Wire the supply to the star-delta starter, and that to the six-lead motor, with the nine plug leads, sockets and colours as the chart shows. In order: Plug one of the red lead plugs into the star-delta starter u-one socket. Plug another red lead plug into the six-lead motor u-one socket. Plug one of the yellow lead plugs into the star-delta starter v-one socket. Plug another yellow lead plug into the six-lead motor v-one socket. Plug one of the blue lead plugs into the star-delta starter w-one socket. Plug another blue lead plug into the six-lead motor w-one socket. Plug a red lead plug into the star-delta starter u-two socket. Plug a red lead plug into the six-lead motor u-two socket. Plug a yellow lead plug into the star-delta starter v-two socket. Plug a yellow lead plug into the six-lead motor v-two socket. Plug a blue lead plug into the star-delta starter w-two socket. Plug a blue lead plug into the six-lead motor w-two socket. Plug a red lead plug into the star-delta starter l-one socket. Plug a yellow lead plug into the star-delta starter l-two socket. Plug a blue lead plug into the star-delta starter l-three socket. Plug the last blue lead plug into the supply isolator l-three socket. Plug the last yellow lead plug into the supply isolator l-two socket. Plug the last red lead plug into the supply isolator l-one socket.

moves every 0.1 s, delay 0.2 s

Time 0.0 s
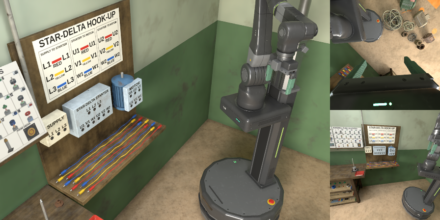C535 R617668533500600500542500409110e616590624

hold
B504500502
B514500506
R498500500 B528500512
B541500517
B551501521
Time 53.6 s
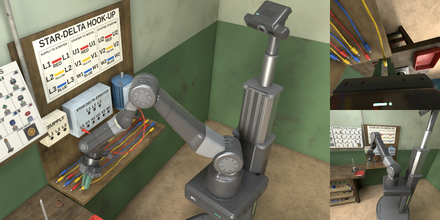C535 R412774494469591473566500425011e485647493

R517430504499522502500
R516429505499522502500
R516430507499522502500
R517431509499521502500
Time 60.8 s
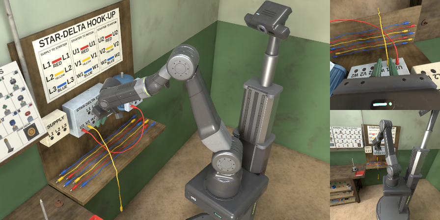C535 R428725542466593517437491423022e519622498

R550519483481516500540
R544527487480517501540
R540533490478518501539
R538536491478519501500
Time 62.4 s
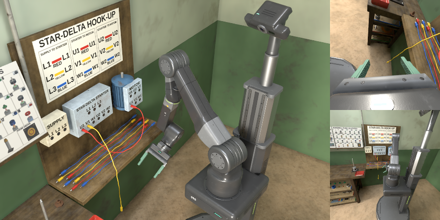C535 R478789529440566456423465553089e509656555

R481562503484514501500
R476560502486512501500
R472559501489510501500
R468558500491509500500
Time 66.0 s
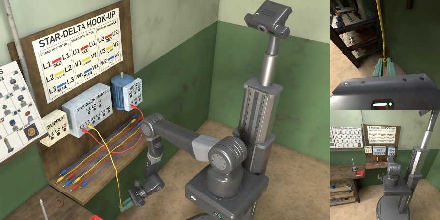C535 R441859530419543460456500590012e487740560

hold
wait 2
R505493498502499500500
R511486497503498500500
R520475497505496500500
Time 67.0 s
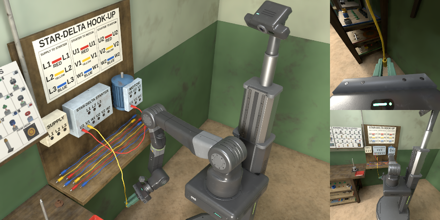C535 R451847528422547458449492586011e489728564

R538445500515487499500
R535444505517485499500
R534444510519483498500
R533443513520482498500
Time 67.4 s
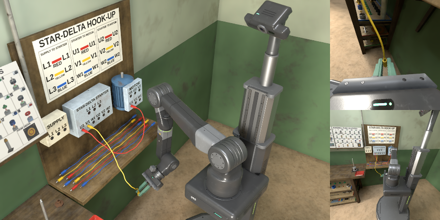C535 R468823527430557457435476572011e496702569

R532443514521482498500
R532443514522482498500
R531443514522482498500
R531443515521482498500
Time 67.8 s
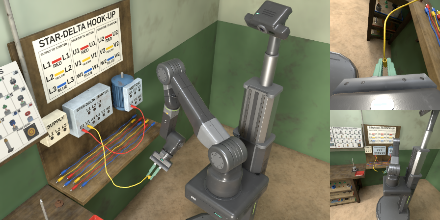C535 R482799533443571460419459543011e508667563

R529443517521482498500
R524444520522482498500
R517445525523482498500
R510446531523482498500
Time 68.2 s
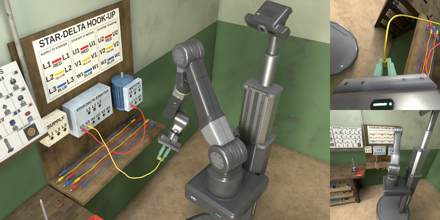C535 R495774541454584471412453506011e524636542

R504447537522481498500
R499447540523481498500
R497448541523482498500
R495449541523482499500
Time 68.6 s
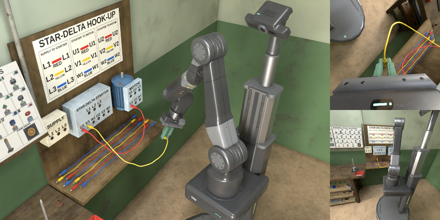C535 R500751555462592488415460466011e540619517

R492453541522482499500
R484465540521484498500
R475480539519486499500
R465496536516487499500
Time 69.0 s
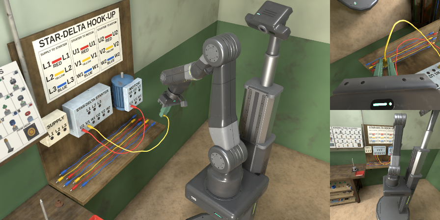C535 R497730573464593509428478434011e550615505

R459507533513489499500
R460513527510492500500
R466514522507495501500
R475511515504497501500
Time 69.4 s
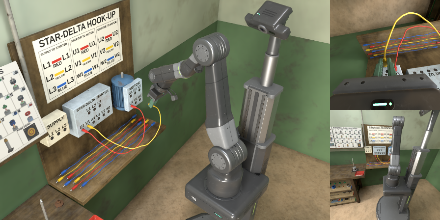C535 R481729588463590522441496419011e542617511

R483508510502499500500
R489505506
R494503503
hold
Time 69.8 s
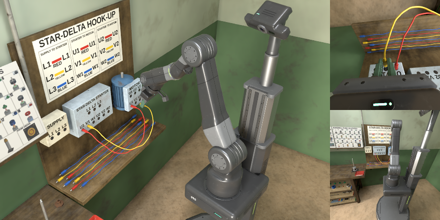C535 R471734595462589526445500417011e532622519

hold
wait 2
R497500501
R494501504
R492501505
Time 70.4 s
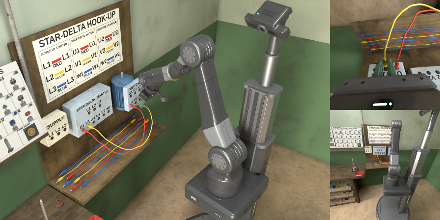C535 R470735596462589526444500417011e531623520

R492499504
R493499503
R492501505
R492500505
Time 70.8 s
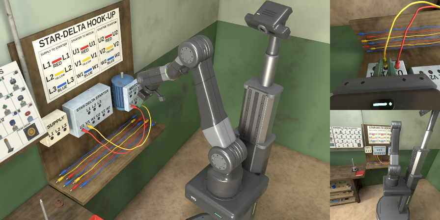C535 R468735597462589525444500417011e529624522

R491500505
R490500506
R491500505
R490500506
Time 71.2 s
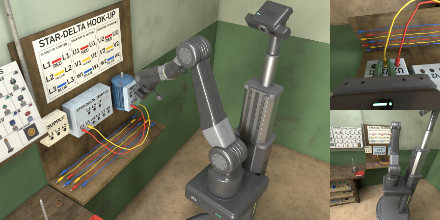C535 R465735599463589525444500417011e527625523

hold
hold
R495500503
R498499500502500502514
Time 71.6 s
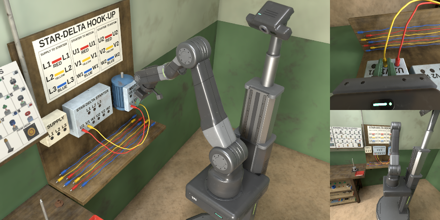C535 R465735599464590524444500417011e527626524

R499499500501500502507
hold
hold
R501499498
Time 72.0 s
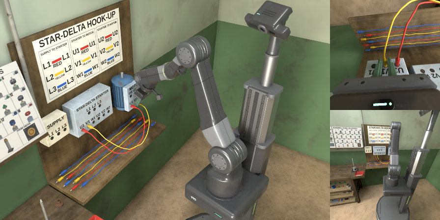C535 R465734599462589525445500417024e527625523

hold
R501498498
R502495497
R504490495
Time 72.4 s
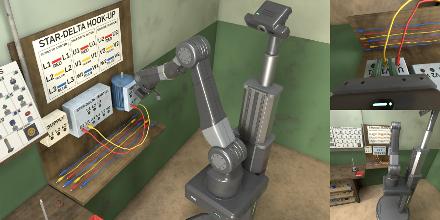C535 R465735599462589525445500417018e527625523

R505481490
R505472484
R502465474
R497461465500500500517
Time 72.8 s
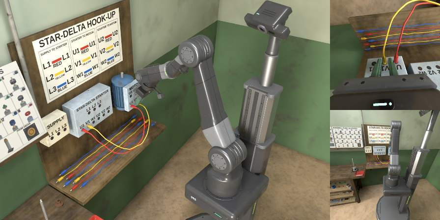C535 R466730597462589525444500417018e530623520

R492461458500499499500
R488465453500498499500
R482474450500496500500
R479484447500495500500
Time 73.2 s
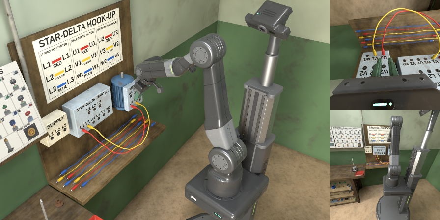C535 R465714583462589525445500417024e540617506

R475495446499493499500
R472503444499491499500
R471507443499490499500
R471507443499489499500
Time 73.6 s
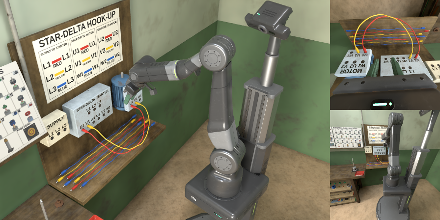C535 R456706561461589522451501413035e545614497

R471508443499489499500
R471508443499490499500
R471508443499490499500
R470509444499489500500
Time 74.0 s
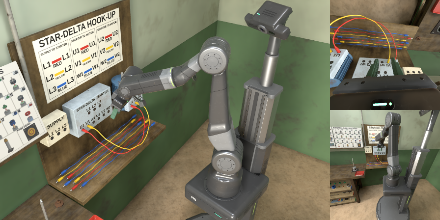C535 R443710536460590516465501406035e542615493

R471513448499489500500
R471518453499488499500
R471528462499486500500
R471539472499484500500
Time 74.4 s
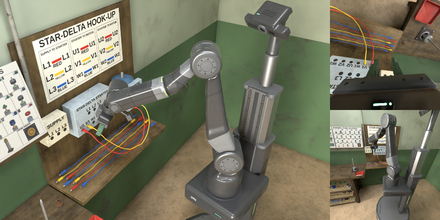C535 R431714512459591509480501402035e533617488

R471548481500482500500
R472553487500481500500
R474556491499480501500
R476555495499479501500
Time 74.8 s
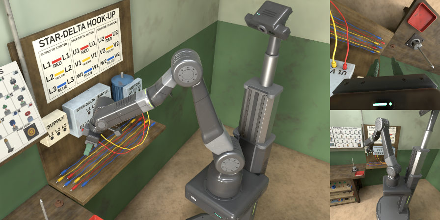C535 R418730499460591500503501400035e516623486

R482553502500478500500
R489551509500477500500
R496548516500475500500
R502546520500474500500
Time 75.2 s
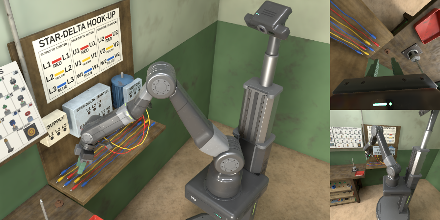C535 R407754497462592487534500406035e496636488

R504540520500476500500
R504533518500479500500
R503523513501485500500
R502515508501491500500
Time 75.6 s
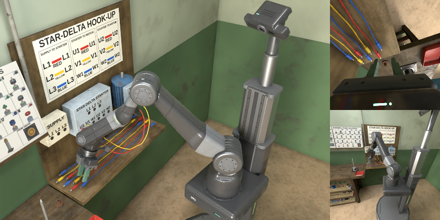C535 R407774504470592474566500425035e483650498

R502506503500495500500
R501501502
hold
hold
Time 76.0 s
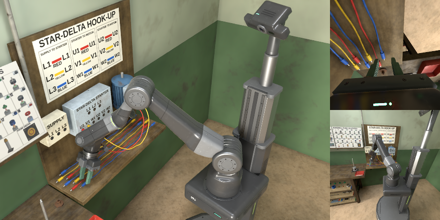C535 R407782508475592470577500437035e478656502

hold
hold
R502499500
hold
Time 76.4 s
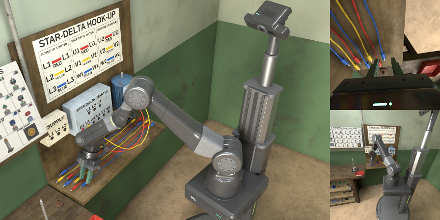C535 R407782508475592470577500437035e478656502

hold
hold
R502505499500503500500
R503511499500504500500
R502514499500503500500
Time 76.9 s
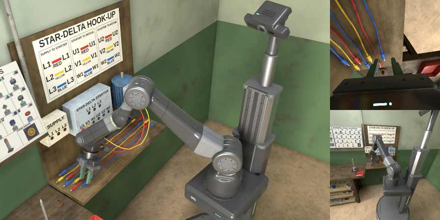C535 R407782508475592470577500437035e478656502

R501512500
R500507500500500501500
R501503500
R501501500
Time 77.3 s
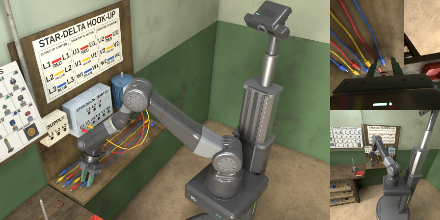C535 R408787508474592471574500433035e476659502

hold
hold
R501499500500500500464
hold
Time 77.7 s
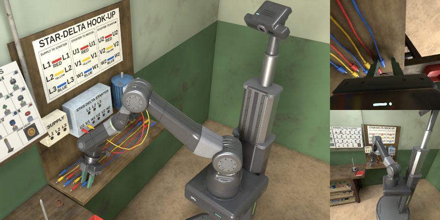C535 R408788508474592471575500433035e476660502

hold
hold
hold
hold
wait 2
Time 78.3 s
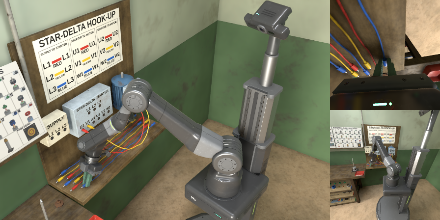C535 R408788508474592471575500433011e476660502

R502494497500503500500
R504487493500507500500
R507477489501512499500
R509468485501516499500
R512456484501520500500
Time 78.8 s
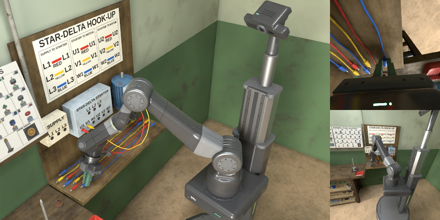C535 R408786507472592472571500430011e477657501

R515446485500522500500
R517437489500522501500
R517433493500520502500
R517431496499519502500
